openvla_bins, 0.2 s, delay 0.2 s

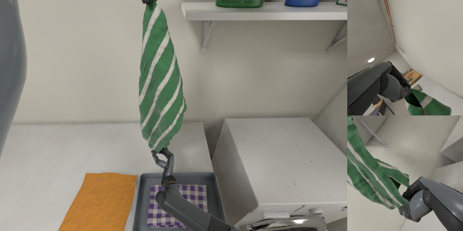R -86 169 722, -77 -53 36, 63 -53 56, 9, tips 17 35 123, 25 59 124, 6 62 124, -14 59 121. L -54 -274 345, -54 54 64, 82 50 27, 0, tips 18 -42 123, 24 -52 125, 6 -45 123, -13 -47 121. Base. Head 7 43. Camera 1595, 0 -73 -68

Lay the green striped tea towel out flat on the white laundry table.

128 128 128 128 128 128 1 129 133 126 128 126 127 128 126 128 128 126 128 128 128 128 128 128 128 0 128 128 128 128 128 128 128 128 128 128 128 128 128 128 128 128 128
